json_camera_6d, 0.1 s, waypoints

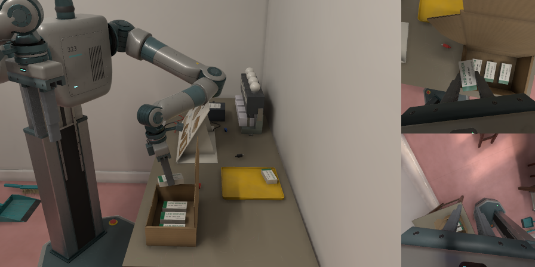R -347 -1 792, 0 90 43, -85 -22 48, 40. L -114 163 1272, 19 86 48, 28 42 -86, 41. Base. Camera 817, 0 -90 -43
{"right": {"position": [-0.347, -0.001, 0.792], "rotation": [-0.526, 0.364, -0.769, -0.851, -0.223, 0.476], "gripper": 0.040}, "left": {"position": [-0.114, 0.163, 1.272], "rotation": [0.941, -0.301, 0.155, 0.277, 0.421, -0.864], "gripper": 0.041}, "base": [0.000, 0.000, 0.000]}

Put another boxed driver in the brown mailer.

{"right": {"position": [-0.347, -0.001, 0.792], "rotation": [-0.526, 0.364, -0.769, -0.851, -0.223, 0.476], "gripper": 0.040}, "left": {"position": [-0.122, 0.199, 1.196], "rotation": [0.978, -0.179, -0.107, -0.020, 0.432, -0.902], "gripper": 0.031}, "base": [0.000, -0.001, -0.001]}
